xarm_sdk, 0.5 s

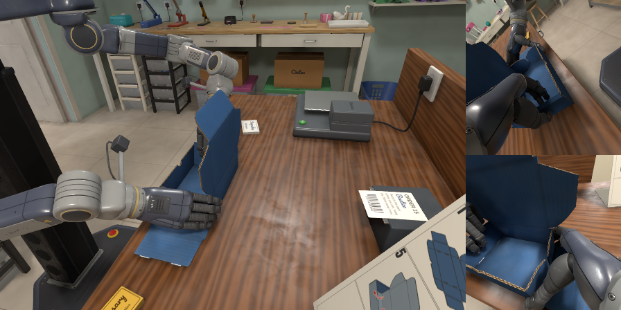R 483 -84 29, -1 71 -71, 100 1 0, 96, tips 14 -23 117, 22 120 114, 5 116 122, -11 111 119, -28 110 98. L 475 103 47, 0 0 -100, 3 100 0, 21, tips 15 -30 125, 24 -67 126, 6 -63 126, -10 -40 66, -21 -39 60. Base. Camera 707 -505 448, -22 81 -54, 97 23 -4
right.set_servo_cartesian([482.6, -84.3, 29.3, 180.0, -45.1, 90.7])
right.set_gripper_position(850)
right.move_thumb(13.6, -23.2, 117.0)
right.move_index(21.5, 119.8, 113.9)
right.move_middle(5.2, 116.3, 121.6)
right.move_ring(-11.1, 110.7, 119.1)
right.move_little(-28.0, 109.9, 98.1)
left.set_servo_cartesian([475.4, 103.1, 47.2, -179.9, -0.2, 178.0])
left.set_gripper_position(182)
left.move_thumb(14.6, -29.7, 125.1)
left.move_index(24.2, -67.0, 125.8)
left.move_middle(6.0, -63.4, 125.8)
left.move_ring(-9.5, -40.5, 66.5)
left.move_little(-21.2, -39.1, 59.5)
base.move(0.0, 0.0, 0.0)

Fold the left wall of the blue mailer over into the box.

right.set_servo_cartesian([482.4, -84.3, 29.0, 180.0, -45.0, 90.6])
right.move_thumb(11.1, -16.1, 119.0)
right.move_index(23.3, 111.8, 117.9)
right.move_middle(4.7, 99.3, 124.4)
right.move_ring(-12.8, 108.9, 119.9)
right.move_little(-28.1, 109.8, 98.2)
left.set_servo_cartesian([475.6, 102.3, 47.4, -179.9, -0.1, 178.0])
left.set_gripper_position(0)
left.move_thumb(18.1, -61.1, 111.2)
left.move_index(22.0, -49.5, 120.7)
left.move_middle(5.2, -49.5, 119.1)
left.move_ring(-9.5, -40.5, 61.2)
left.move_little(-20.3, -39.1, 56.0)
base.move(0.0, -0.1, 0.0)
